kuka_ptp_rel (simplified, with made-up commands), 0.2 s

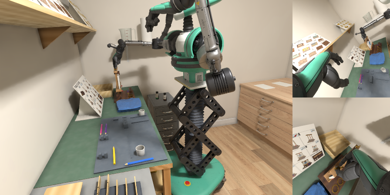R joints 87 83 -78 101 59 -85 94, 488 -494 1076, 16 16 -97, 33 -94 -10, 5, tips 16 33 125, 15 62 125, 7 44 74, -10 40 66, -21 39 60. L joints 29 58 41 121 117 -98 -8, 300 303 1326, 30 -40 -87, -51 71 -50, 57, tips 15 -11 124, 23 -83 126, 6 -82 126, -10 -40 66, -21 -39 59. Torso joints 322. Base. Camera 488 1039 1315, -15 -93 -34, -98 19 -8

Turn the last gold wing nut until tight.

R: PTP_REL {A1 -0.66, A2 1.57, A3 1.66, A4 -2.83, A5 7.35, A6 8.05, A7 -26.31}
R: GRIP(5.1)
R: SET_thumb({thumb_x -0.9, thumb_y -1.2, thumb_z 0.0})
L: PTP_REL {A1 -0.03, A2 0.00, A3 -0.21, A4 -0.25, A5 -0.13, A6 0.05, A7 -0.26}
